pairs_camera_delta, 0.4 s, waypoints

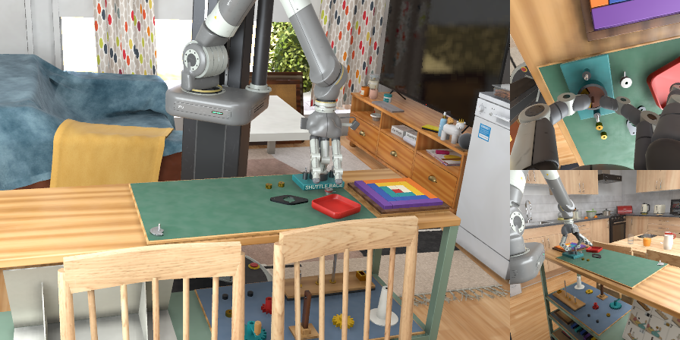R 186 1 1755, -6 96 29, 7 29 -95, 14, tips 0 -20 158, 30 124 157, 0 17 160, -30 124 157. Base. Camera 1494, 6 -94 -35

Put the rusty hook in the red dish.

position x=+0 y=+0 z=+0 grip=-10 thumb thumb_x=+0 thumb_y=+2 thumb_z=+0 index index_x=+0 index_y=+0 index_z=+0 middle middle_x=+0 middle_y=-7 middle_z=+0 ring ring_x=+0 ring_y=+0 ring_z=+0 | base forward=+0 left=+0 turn_left=+0.0
